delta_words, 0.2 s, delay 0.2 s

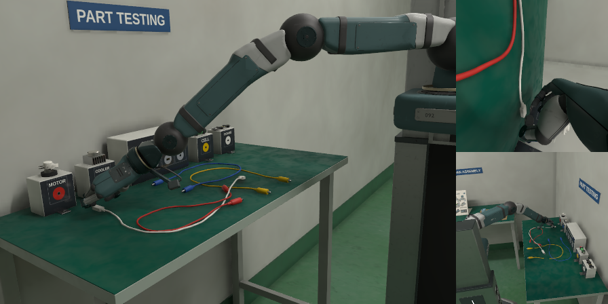R -316 328 900, -57 65 51, -65 3 -76, 12, tips 17 27 105, 18 66 106, 6 43 74. Base. Camera 1148, -1 24 97, 100 3 0

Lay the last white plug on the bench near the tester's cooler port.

R left 7 down 20 away 6 tipaway 0 close 1t501501501i499501502m500500500
